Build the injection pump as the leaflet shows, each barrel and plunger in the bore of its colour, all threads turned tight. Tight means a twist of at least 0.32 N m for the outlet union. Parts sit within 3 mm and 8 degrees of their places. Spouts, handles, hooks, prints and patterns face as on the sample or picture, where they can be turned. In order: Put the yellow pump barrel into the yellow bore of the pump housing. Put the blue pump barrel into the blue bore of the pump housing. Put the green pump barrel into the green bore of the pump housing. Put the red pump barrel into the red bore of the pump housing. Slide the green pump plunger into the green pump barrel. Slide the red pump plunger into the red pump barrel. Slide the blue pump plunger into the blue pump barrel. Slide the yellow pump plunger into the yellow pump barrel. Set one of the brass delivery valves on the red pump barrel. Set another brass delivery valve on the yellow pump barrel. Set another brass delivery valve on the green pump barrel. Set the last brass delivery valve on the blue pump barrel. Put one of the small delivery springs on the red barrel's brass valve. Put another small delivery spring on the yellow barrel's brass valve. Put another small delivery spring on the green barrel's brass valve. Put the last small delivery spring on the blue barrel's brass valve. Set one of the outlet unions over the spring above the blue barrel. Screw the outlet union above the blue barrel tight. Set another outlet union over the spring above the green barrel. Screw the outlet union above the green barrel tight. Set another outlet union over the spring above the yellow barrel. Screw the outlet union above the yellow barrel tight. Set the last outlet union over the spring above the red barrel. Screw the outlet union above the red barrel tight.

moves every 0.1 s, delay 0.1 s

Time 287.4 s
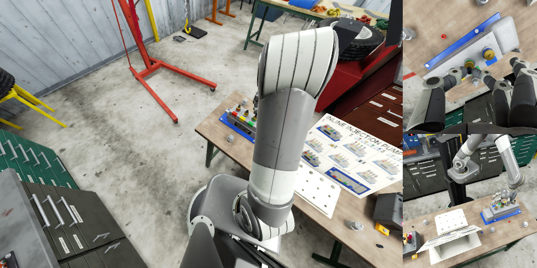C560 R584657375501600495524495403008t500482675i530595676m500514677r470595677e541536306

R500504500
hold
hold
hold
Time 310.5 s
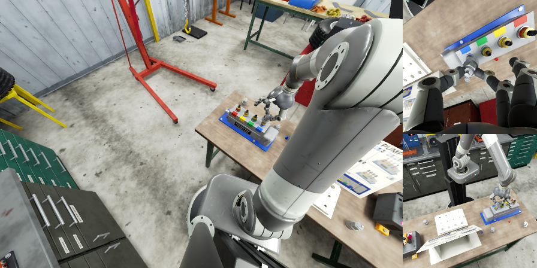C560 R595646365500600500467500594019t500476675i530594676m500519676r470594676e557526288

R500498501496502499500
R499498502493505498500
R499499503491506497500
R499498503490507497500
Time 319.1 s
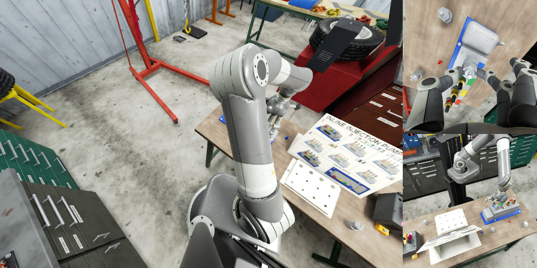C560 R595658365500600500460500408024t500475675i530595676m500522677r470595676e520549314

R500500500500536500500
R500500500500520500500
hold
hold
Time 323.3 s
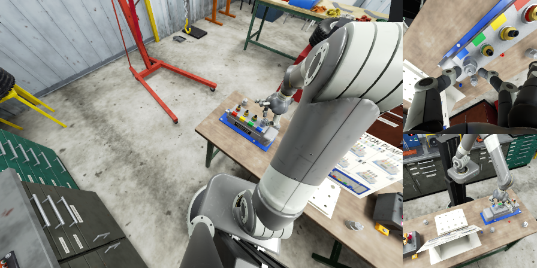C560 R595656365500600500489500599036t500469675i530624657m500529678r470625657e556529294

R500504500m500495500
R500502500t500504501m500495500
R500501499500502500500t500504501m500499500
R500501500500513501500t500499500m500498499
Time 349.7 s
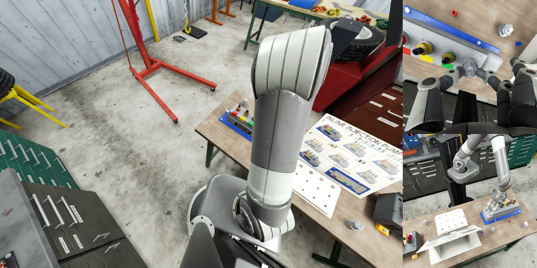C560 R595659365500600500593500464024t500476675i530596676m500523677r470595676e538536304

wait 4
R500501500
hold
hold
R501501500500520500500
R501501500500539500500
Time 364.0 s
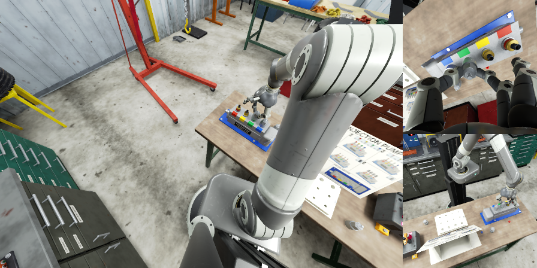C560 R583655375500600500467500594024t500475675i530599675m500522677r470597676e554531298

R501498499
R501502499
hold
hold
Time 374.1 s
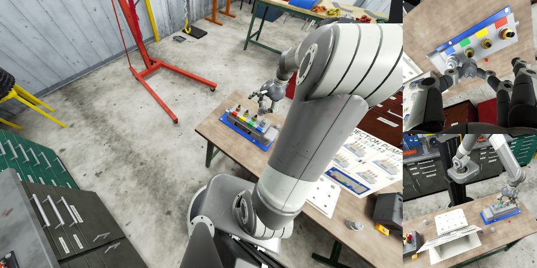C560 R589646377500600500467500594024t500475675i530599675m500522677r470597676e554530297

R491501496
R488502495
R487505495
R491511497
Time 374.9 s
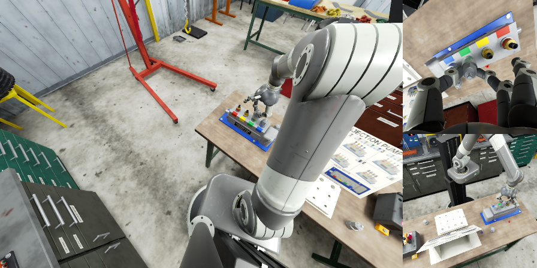C560 R583652375500600500467500594024t500475675i530599675m500522677r470597676e553530297

hold
R500499500
hold
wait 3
R500501500
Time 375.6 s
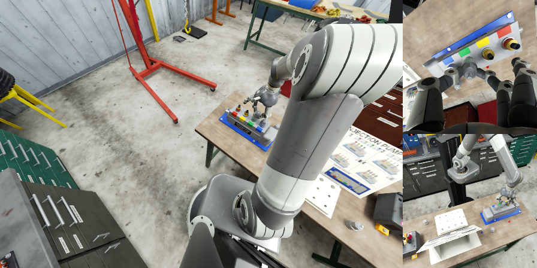C560 R583654375500600500467500594024t500475675i530599675m500522677r470597676e553531298

R499503501
R499504501
R500503500
hold
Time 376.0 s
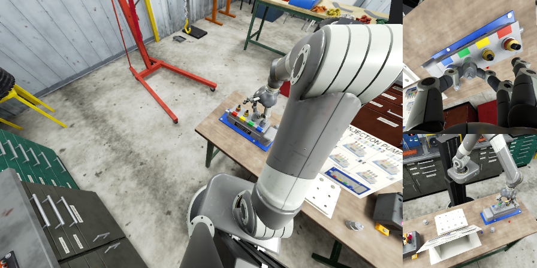C560 R583655375500600500467500594024t500475675i530599675m500522677r470597676e553531299

R500500499
hold
hold
R500501500
R500504499
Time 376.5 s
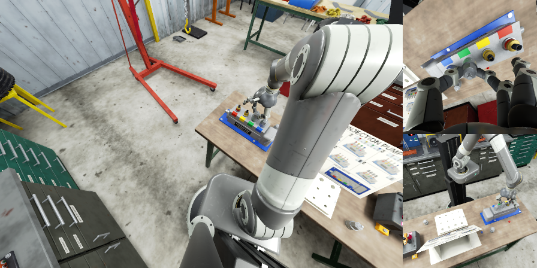C560 R583656375500600500467500594024t500475675i530599675m500522677r470597676e553531299

R500505499
R500503500
R501502500
R501502500
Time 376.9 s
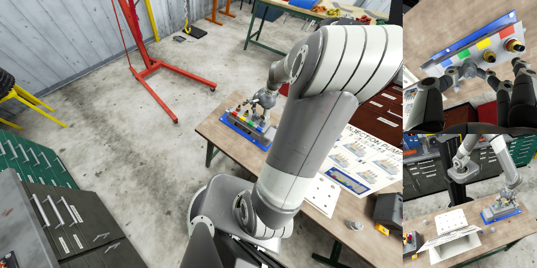C560 R583658375500600500467500594024t500475675i530599675m500522677r470597676e553532300

R500502500
hold
hold
R500499500
R501499500500501500500
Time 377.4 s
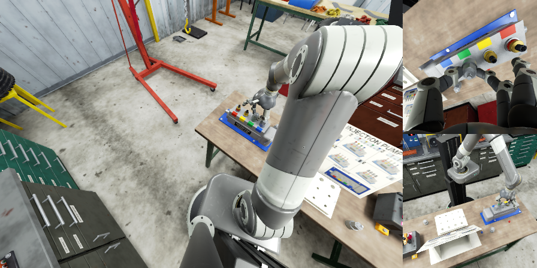C560 R583659375500600500467500594024t500474675i530599675m500522677r470597676e553532300

R501500500500511500500
R501500500500523500500
R500499500500537500500
R500499500500547500500e485503505
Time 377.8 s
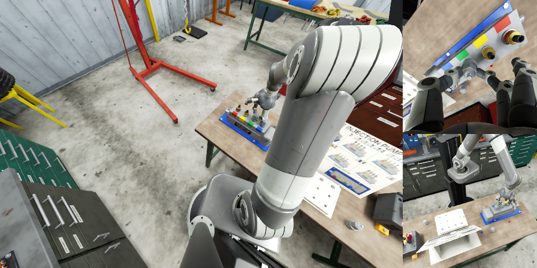C560 R583659375500600500492500600024t500474675i530599675m500522677r470597676e552532300

R500500500500551500500
R500499500500552500500
R500499500500552500500
R500499500500552500500
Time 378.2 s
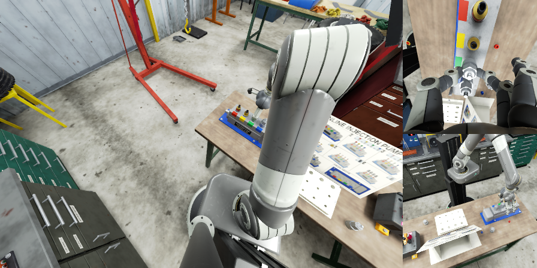C560 R583659375500600500565500576024t500474675i530599675m500522677r470597676e546533302

R500499499500552500500
R500499499500552500500
R499499500499552500500e479509508
R499499500500552500500
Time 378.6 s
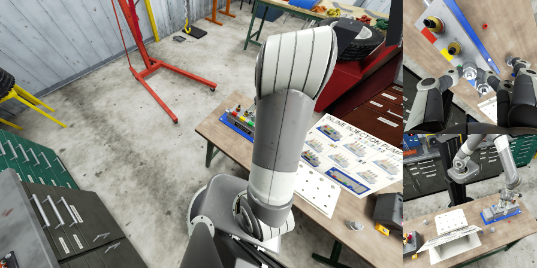C560 R584659375500600500600500506024t500474675i530599675m500522677r470597676e539535304

R499499500500552500500
R499499500500552500500
R499499500500552500500
R499499500500552500500
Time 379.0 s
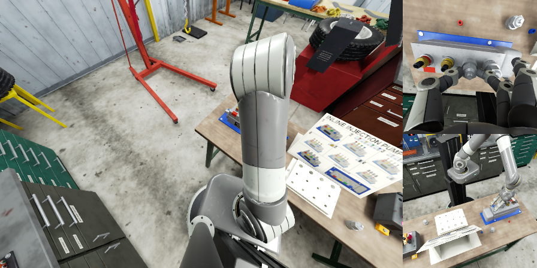C560 R584658375501600499574499433023t500475675i530599675m500522677r470597676e530540308

R499499500501553500500e475517511
R499499500501552500500
R499499501501552500500
R499499501500552500500
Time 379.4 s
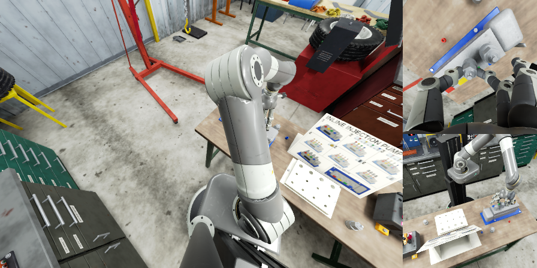C560 R584659374500600500502500400024t500475675i530599675m500522677r470597676e519547313

R499499501500552500500
R499499501501550500500
R499499501501541500500
R499499501500529500500
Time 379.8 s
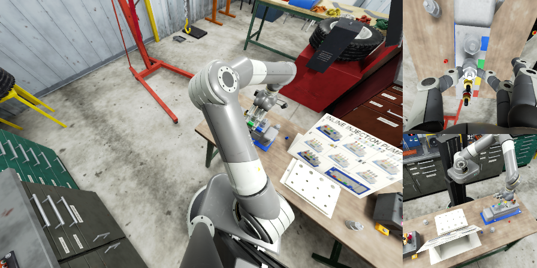C560 R584659374500600500432500427024t500475675i530599675m500522677r470597676e509558318

R499499502500515500500
hold
hold
R500499501501500500500t500520492i500499500m500469486
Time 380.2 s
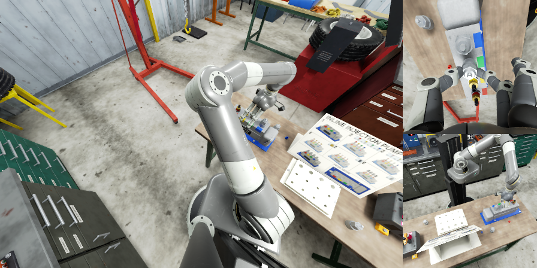C560 R583659375500600499418500442024t500475675i530599675m500522677r470597676e506563320

Rt500507498m500489497
Rt500499500i500501500m500501500
R499499502500499500500t500498500i500501500m500502500
Rt500497500m500502500
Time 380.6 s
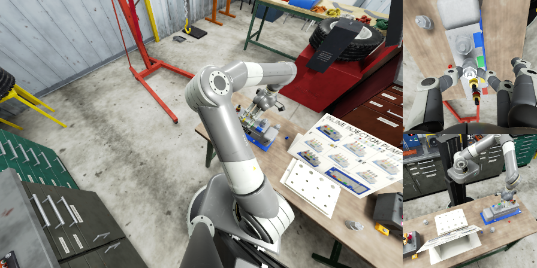C560 R584659375500600500418500443027t500473675i530599675m500524678r470597676e506563319

hold
Rm500501500
R501500499
hold
R501499499i500509494m500502500r500510494
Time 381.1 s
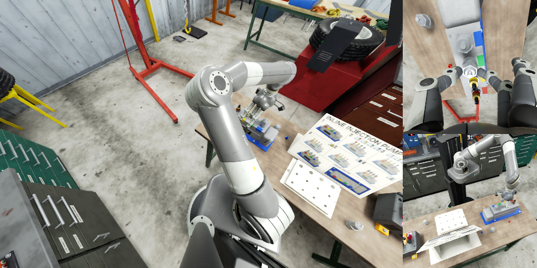C560 R583658375500600500418500442031t500471675i530599675m500526678r470597676e506563319

R500497499t500499500i500514491m500502500r500516490
R500492500t500498500i500516490m500502500r500520487
R500490500500498500500i500516489r500516489
R500493500500487500500i500513490m500501500r500512491
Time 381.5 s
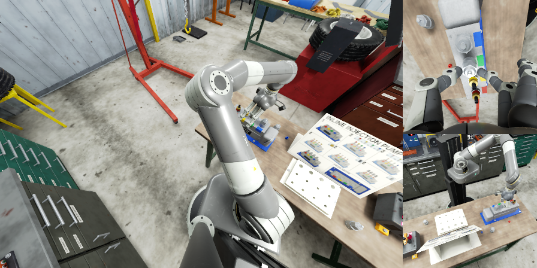C560 R583657375500600500418500442034t500470675i530611668m500528678r470610668e506562319

R500498500500474500500r500508493
R501500500500461500500
R501500499500451500500i500502498r500503497
R501499499500447500500
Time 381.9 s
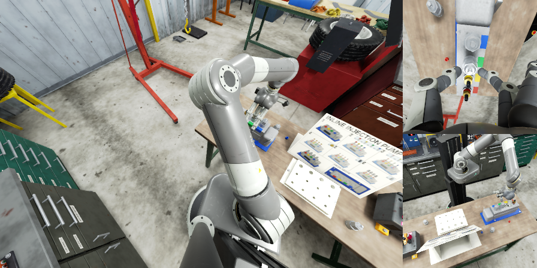C560 R583655375500600500445500416036t500469675i530623658m500529678r470623658e511555316

R500499500500446500500i500501499
R500500500500446500500r500501500
R500500500500446500500
R500499500500447500500
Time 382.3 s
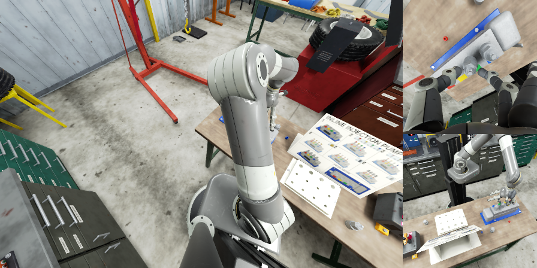C560 R584655375500600500525500403036t500469675i530624657m500529678r470625657e522544310

R500499500500447500500
R500500500500446500500
R500500500500446500500
R500499500500447500500
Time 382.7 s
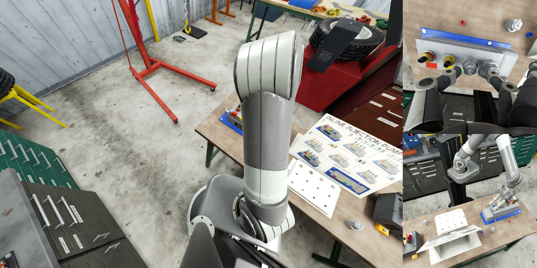C560 R584655375500600500589500454036t500469675i530624657m500529678r470625657e532537306

R500499499500447500500
R500500499500446500500
R500500500500446501500e515496495
R500500500500447501500
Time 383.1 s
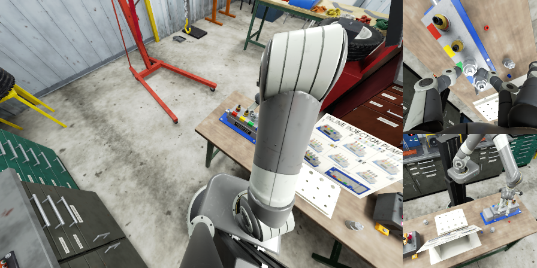C560 R583655375501600500594499535036t500469675i530624657m500529678r470625657e541534302

R500500500500447500500
R501500500500447500500
R500500499500448500500
R500500500500457500500
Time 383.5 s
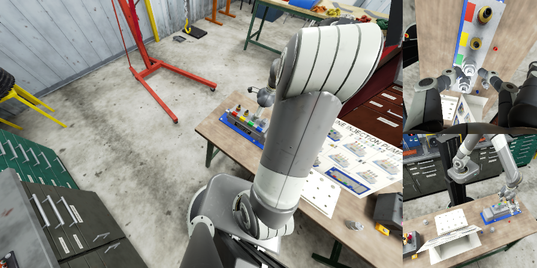C560 R584655375500600500538500593036t500469675i530624657m500529678r470625657e548532300

R500500500500468500500
R500505500500483500500
R501509500500495500500t500503500m500496500
R500507500t500504500
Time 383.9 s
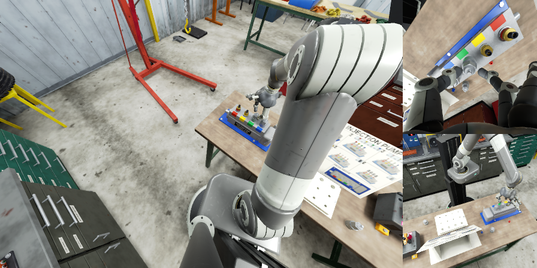C560 R583656375500600500489500599036t500469675i530624657m500529678r470625657e552531299

R500503500m500496500
R500502499t500504500m500496500
R500501500500502500500t500499500m500496500
R500501500500513500500t500499500m500499500
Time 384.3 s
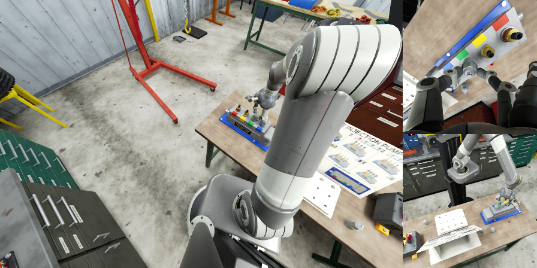C560 R584658375500600500488500599029t500472675i530624657m500525678r470625657e552532300

R500501500500526500500t500510497i500497503m500485494r500498502
R500501500500539500500t500521493i500493506m500470487r500494505e487503505
R500500500500549500500t500528488m500460479r500491508
R500500500500553500500t500526489i500492506m500461480r500491507
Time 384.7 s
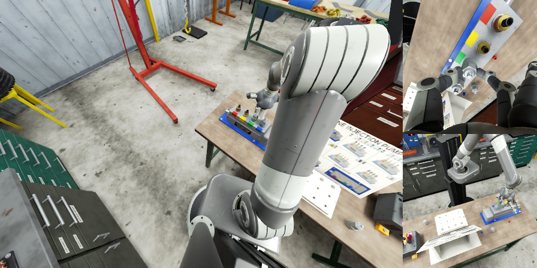C560 R583658375500600500526500597025t500474675i530622659m500522677r470623659e549533301

R500500500500554500500t500527489i500492506m500460480r500492506
R500499500500554500500t500526489i500492506r500492506
R500499500500554500500i500492505r500492505
R500499500500554500500i500492505r500492505e479507507
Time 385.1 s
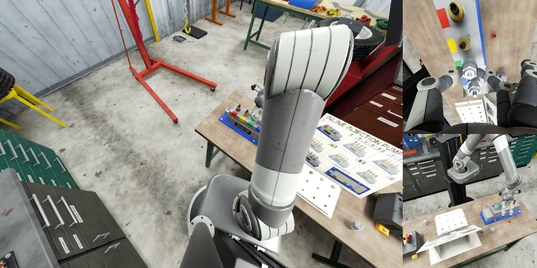C560 R584658375500600500589500546024t500475675i530613667m500522677r470613667e542535303

R499499500500554500500i500492505
R499499500500554500500i500492505r500494504
R499499500500554500500
R499499500500554500500
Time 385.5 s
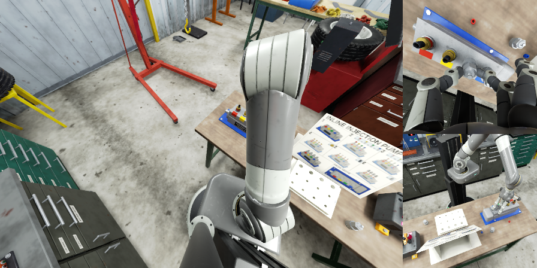C560 R584658375500600500594500465024t500475675i530603673m500522677r470605672e533538307

R499499500500553500500i500498501r500499500
R499499500500554500500
R499499500500554500500e474520511
R499499500501554500500i500499500r500498501
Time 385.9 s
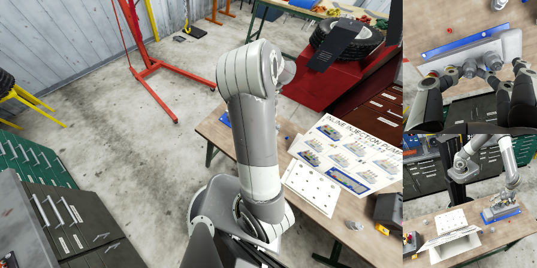C560 R584658375500600499538499407024t500475675i530599675m500522677r470601674e523544311

R499499500501554500500r500496502
R499499501500554500500
R499499501500552500500i500497501
R499499501500543500500
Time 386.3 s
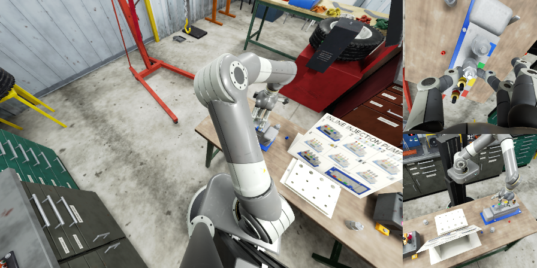C560 R584658375500600500456500410024t500475675i530598675m500522677r470599675e512555316

R499499501501532500500
R499499501501518500500i500498501r500498500
hold
hold
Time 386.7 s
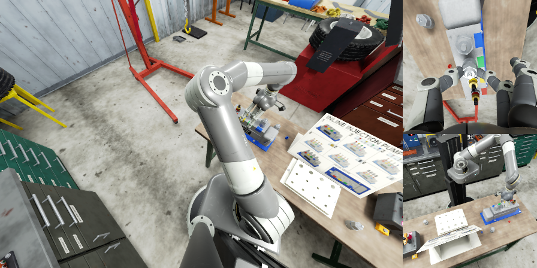C560 R584658374500600500418500442024t500475675i530596676m500522677r470597676e506563319

Rt500520492m500469486r500499500
Rt500507498m500489497r500500501
R499498501t500499500i500501500m500501500r500501500
Rt500498500m500502500
Rt500497500m500503500
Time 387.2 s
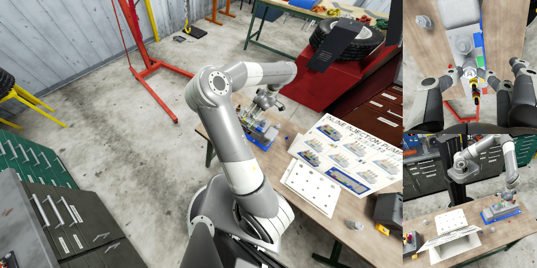C560 R584658374500600500418500443026t500473675i530595676m500523678r470596676e506563319

hold
hold
R501500500i500506496m500502500r500507497
Rt500499500i500515491m500502500r500516491
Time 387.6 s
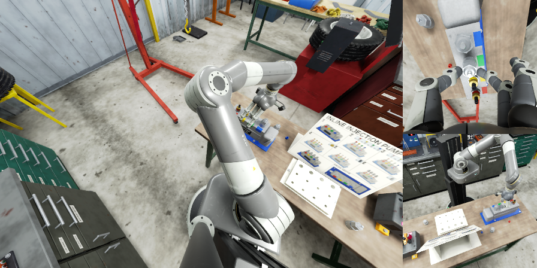C560 R583658375500600500418500442032t500471676i530596676m500526678r470596676e506563319

R500499500i500517490m500502500r500518489
R500497499t500499500i500520487r500516489
R500494499t500499500i500516489m500501500r500514489
R501492500500498500500i500511491r500510492
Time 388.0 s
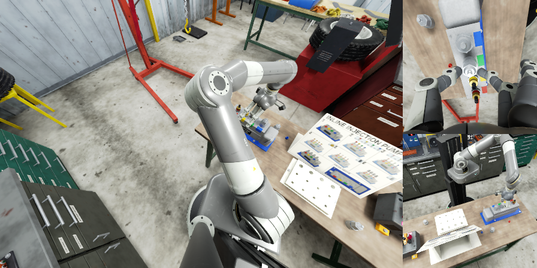C560 R583657375500600500418500442035t500470676i530616664m500528678r470615664e506562319

R501495500500485500500i500506495r500507494
R500499499499470500500t500499500
R500500500499457500500
R501499500500449500500
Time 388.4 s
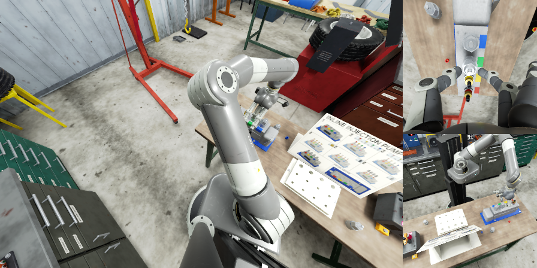C560 R583655375500600500441500419036t500469676i530624657m500529678r470624657e509558317

R501499500500447500500
R500500499500446500500
R499500500500446500500
R500499500500447500500
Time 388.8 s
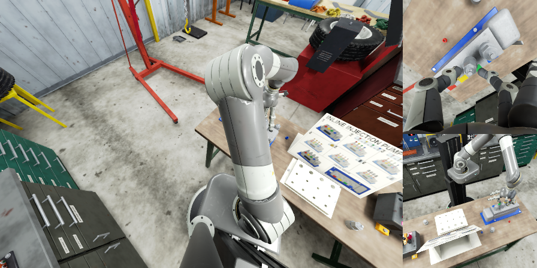C560 R584655375500600500520500402036t500469676i530624657m500529678r470624657e519546311

R500499500500447500500
R500500500500447501500
R500500500500446501500
R500500500500447500500
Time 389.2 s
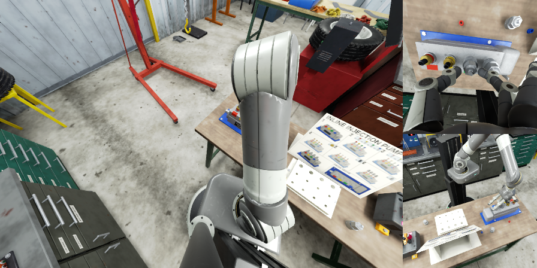C560 R584655375500600500586500448036t500469676i530624657m500529678r470624657e530539306

R500499499500447500500
R500499499500446500500
R501500500500446500500e515494494
R500500500500447500500
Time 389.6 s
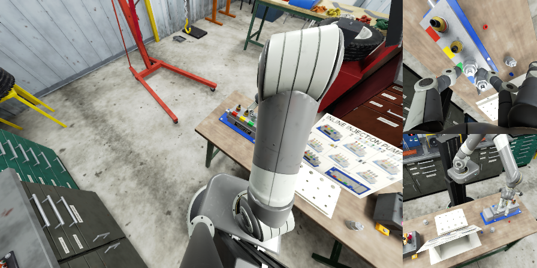C560 R584655375500600500596500529036t500469676i530624657m500529678r470624657e540534303

R499500500500447500500
R500500499500446501500
R501500500500446501500
R501500500500448500500
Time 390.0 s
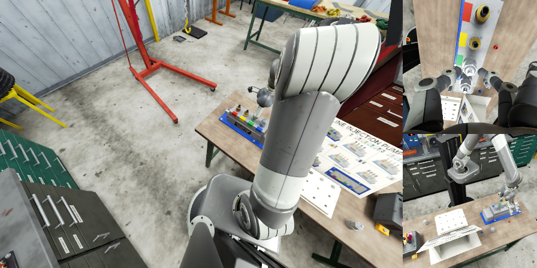C560 R583655375500600500543500590036t500469676i530624657m500529678r470624657e546532300

R500500500500455500500
R500500500500464500500
R500504500500479500500
R500509500t500504500m500496500
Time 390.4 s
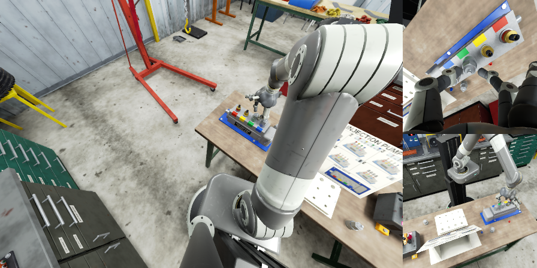C560 R584655375500600500481500598036t500469676i530624657m500529678r470624657e552531299

R500508500m500495500
R500504500t500504500
Rt500501500m500495500
R500501500500503500500t500499500m500495500
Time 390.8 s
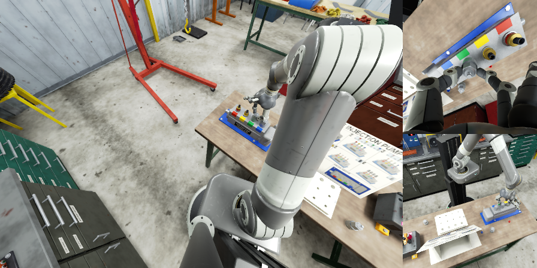C560 R584658375500600500479500598029t500472676i530624657m500524678r470624657e553532300

R500501500500515500500t500504499m500493498r500500501e493501503
R500501500500530500500t500516495i500495504m500478491r500496504
R500501499500543500500t500526490i500493506m500465482r500493506
R500500499500551500500t500528488i500493506m500461479r500493506
